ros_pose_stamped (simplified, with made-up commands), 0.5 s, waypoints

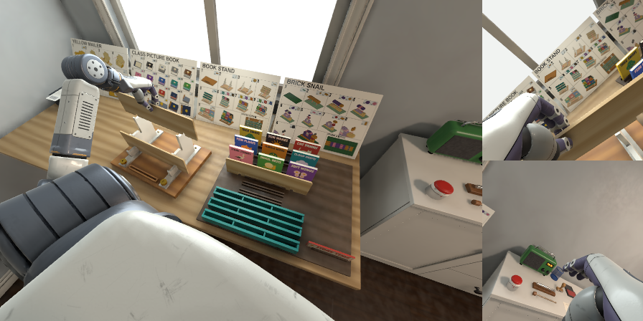R 501 -405 377, 53 0 -85, 85 0 53, 96, tips 15 -12 123, 21 106 124, 4 106 125, -13 107 122, -28 104 102. L 384 642 317, 8 2 -100, -99 -13 -9, 0, tips 14 -40 125, 23 -56 125, 6 -56 125, -10 -43 56, -22 -42 51. Base. Head 37 52. Camera 110 45 751, 49 36 -79, 60 -80 0
right_pose: {position: {x: 0.5014, y: -0.4049, z: 0.3775}, orientation: {x: 0.679, y: 0.680, z: 0.194, w: 0.196}}
right_gripper: {position: 0.0960}
right_thumb: {thumb_x: 0.0150, thumb_y: -0.0121, thumb_z: 0.1230}
right_index: {index_x: 0.0211, index_y: 0.1057, index_z: 0.1242}
right_middle: {middle_x: 0.0040, middle_y: 0.1064, middle_z: 0.1253}
right_ring: {ring_x: -0.0125, ring_y: 0.1068, ring_z: 0.1216}
right_little: {little_x: -0.0281, little_y: 0.1044, little_z: 0.1022}
left_pose: {position: {x: 0.3835, y: 0.6420, z: 0.3170}, orientation: {x: -0.753, y: 0.657, z: -0.025, w: 0.036}}
left_gripper: {position: 0.0005}
left_thumb: {thumb_x: 0.0144, thumb_y: -0.0403, thumb_z: 0.1247}
left_index: {index_x: 0.0230, index_y: -0.0560, index_z: 0.1249}
left_middle: {middle_x: 0.0059, middle_y: -0.0556, middle_z: 0.1253}
left_ring: {ring_x: -0.0103, ring_y: -0.0428, ring_z: 0.0557}
left_little: {little_x: -0.0220, little_y: -0.0421, little_z: 0.0511}
base: {forward: 0.0000, left: 0.0000, turn_left: 0.000}
head: {pan: 0.638, tilt: 0.914}

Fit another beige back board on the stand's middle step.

right_pose: {position: {x: 0.5014, y: -0.4049, z: 0.3772}, orientation: {x: 0.679, y: 0.681, z: 0.193, w: 0.196}}
right_thumb: {thumb_x: 0.0149, thumb_y: -0.0120, thumb_z: 0.1231}
right_index: {index_x: 0.0211, index_y: 0.1056, index_z: 0.1242}
right_middle: {middle_x: 0.0039, middle_y: 0.1063, middle_z: 0.1253}
right_ring: {ring_x: -0.0126, ring_y: 0.1067, ring_z: 0.1216}
left_pose: {position: {x: 0.3695, y: 0.6963, z: 0.2332}, orientation: {x: -0.749, y: 0.661, z: -0.023, w: 0.036}}
left_gripper: {position: 0.0000}
left_thumb: {thumb_x: 0.0166, thumb_y: -0.0633, thumb_z: 0.1154}
left_index: {index_x: 0.0211, index_y: -0.0450, index_z: 0.1205}
left_middle: {middle_x: 0.0052, middle_y: -0.0440, middle_z: 0.1194}
left_ring: {ring_x: -0.0105, ring_y: -0.0421, ring_z: 0.0559}
left_little: {little_x: -0.0214, little_y: -0.0412, little_z: 0.0507}
base: {forward: -0.0002, left: 0.0008, turn_left: 0.000}
head: {pan: 0.629, tilt: 0.912}
